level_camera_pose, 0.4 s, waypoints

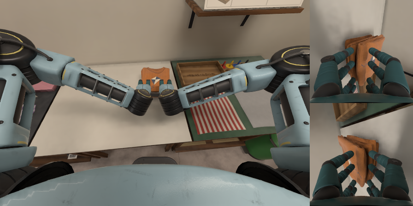R 50 422 354, -1 63 78, 0 78 -63, 32, tips 18 -24 131, 19 24 131, -19 24 131, -19 -25 131. L -50 422 354, -1 63 78, -1 -78 63, 32, tips 19 24 131, 19 -25 131, -19 -24 131, -19 24 131. Base. Head 0 57. Camera 512, 0 84 54, 100 0 0
R513605339499563578500578437032t500500500i500500500m500500500r500500500 L487606339499563578499422563032t500500500i500500500m500500500r500500500 B500500500 E500500

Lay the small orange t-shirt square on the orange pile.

R513603328499572569501569428032m500501500 L487603328499572569499431572032t500501500
